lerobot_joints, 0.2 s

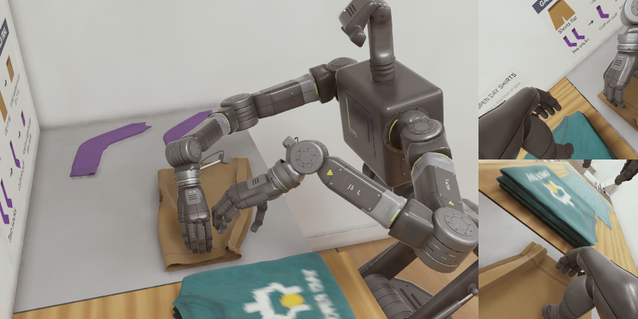R joints 88 4 -75 56 96 -66 -40, 580 98 834, 0 0 -100, 7 100 0, 65, tips 15 7 125, 21 87 125, 4 87 126, -13 88 122, -27 89 109. L joints 82 68 -52 117 65 -70 36, 536 281 992, 25 -6 -97, -95 20 -26, 59, tips 15 -10 124, 21 -84 126, 4 -84 125, -13 -84 122, -28 -86 109. Torso joints 190. Base. Camera 789 1277 1746, -22 -84 -50, -96 29 -5
{"right_j1.pos": 87.9, "right_j2.pos": 4.1, "right_j3.pos": -74.5, "right_j4.pos": 56.2, "right_j5.pos": 95.9, "right_j6.pos": -66.3, "right_j7.pos": -40.2, "right_grip.pos": 68, "right_thumb_x.pos": 14.7, "right_thumb_y.pos": 7.0, "right_thumb_z.pos": 124.7, "right_index_x.pos": 21.3, "right_index_y.pos": 87.1, "right_index_z.pos": 125.4, "right_middle_x.pos": 3.6, "right_middle_y.pos": 86.9, "right_middle_z.pos": 125.7, "right_ring_x.pos": -12.8, "right_ring_y.pos": 87.6, "right_ring_z.pos": 121.7, "right_little_x.pos": -27.1, "right_little_y.pos": 88.9, "right_little_z.pos": 109.3, "left_j1.pos": 82.5, "left_j2.pos": 67.9, "left_j3.pos": -51.9, "left_j4.pos": 117.4, "left_j5.pos": 65.2, "left_j6.pos": -70.0, "left_j7.pos": 35.9, "left_grip.pos": 62, "left_thumb_x.pos": 14.8, "left_thumb_y.pos": -10.0, "left_thumb_z.pos": 124.3, "left_index_x.pos": 21.1, "left_index_y.pos": -83.9, "left_index_z.pos": 125.6, "left_middle_x.pos": 3.6, "left_middle_y.pos": -84.2, "left_middle_z.pos": 125.3, "left_ring_x.pos": -12.5, "left_ring_y.pos": -84.2, "left_ring_z.pos": 121.7, "left_little_x.pos": -27.9, "left_little_y.pos": -86.1, "left_little_z.pos": 109.3, "t1.pos": 189.6, "forward.pos": 0.0, "left.pos": 0.0, "turn_left.pos": 0.0}

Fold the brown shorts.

{"right_j1.pos": 87.4, "right_j2.pos": 4.1, "right_j3.pos": -74.6, "right_j4.pos": 56.1, "right_j5.pos": 95.7, "right_j6.pos": -66.0, "right_j7.pos": -40.3, "right_grip.pos": 68, "right_thumb_x.pos": 14.8, "right_thumb_y.pos": 7.7, "right_thumb_z.pos": 124.7, "right_index_x.pos": 21.2, "right_index_y.pos": 86.7, "right_index_z.pos": 125.4, "right_middle_x.pos": 3.6, "right_middle_y.pos": 86.6, "right_middle_z.pos": 125.8, "right_ring_x.pos": -12.4, "right_ring_y.pos": 87.3, "right_ring_z.pos": 121.7, "right_little_x.pos": -27.2, "right_little_y.pos": 90.1, "right_little_z.pos": 109.2, "left_j1.pos": 82.4, "left_j2.pos": 67.9, "left_j3.pos": -51.9, "left_j4.pos": 117.4, "left_j5.pos": 65.2, "left_j6.pos": -70.0, "left_j7.pos": 35.9, "left_grip.pos": 62, "left_thumb_x.pos": 14.9, "left_thumb_y.pos": -10.3, "left_thumb_z.pos": 124.3, "left_index_x.pos": 21.1, "left_index_y.pos": -84.1, "left_index_z.pos": 125.6, "left_middle_x.pos": 3.6, "left_middle_y.pos": -84.4, "left_middle_z.pos": 125.4, "left_ring_x.pos": -12.5, "left_ring_y.pos": -84.8, "left_ring_z.pos": 121.7, "left_little_x.pos": -27.8, "left_little_y.pos": -86.1, "left_little_z.pos": 109.3, "t1.pos": 189.5, "forward.pos": 0.1, "left.pos": 0.0, "turn_left.pos": 0.0}
